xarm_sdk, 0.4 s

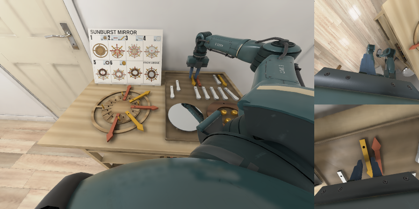R 431 -595 833, 1 0 -100, -65 -76 -1, 25. L 328 247 975, -2 -1 -100, -3 -100 1, 0. Base. Head -37 46. Camera 94 -49 1188, 56 -42 -72, -61 -80 0
right.set_servo_cartesian([430.9, -595.2, 832.8, -179.6, -0.2, -40.2])
right.set_gripper_position(191)
left.set_servo_cartesian([328.1, 246.9, 975.2, 179.3, 0.8, -1.5])
left.set_gripper_position(0)
base.move(0.0, 0.0, 0.0)
head.move(-37.3, 45.8)

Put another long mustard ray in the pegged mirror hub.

right.set_servo_cartesian([430.9, -595.2, 820.1, -179.6, -0.3, -40.1])
right.set_gripper_position(0)
left.set_gripper_position(3)
base.move(-0.1, 0.1, 0.0)
